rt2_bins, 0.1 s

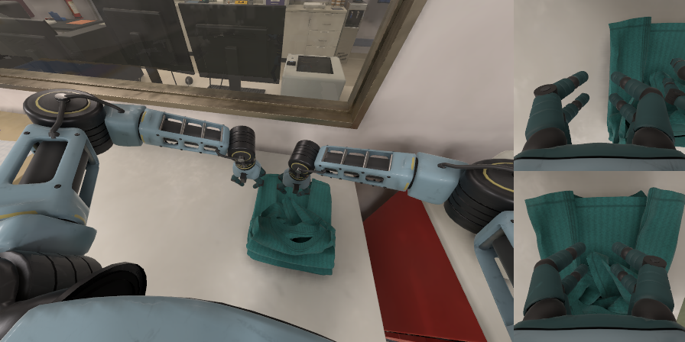R 505 -13 136, 24 2 -97, 7 -100 0, 35, tips 19 -26 131, 19 25 131, -19 25 131, -19 -26 131. L 476 142 170, 24 2 -97, 7 -100 0, 30, tips 18 23 131, 19 -23 131, -19 -23 131, -19 23 131. Base. Head 15 50. Camera 129 21 660, 62 17 -77, 26 -97 0

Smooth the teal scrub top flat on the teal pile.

0 128 128 121 128 128 128 169 128 128 128 128 128 128 128 128 128 128 128 128 128 128 128 128 128 128 186 128 128 128 128 128 128 128 128 128 128 128 128 128 128 128 128 128
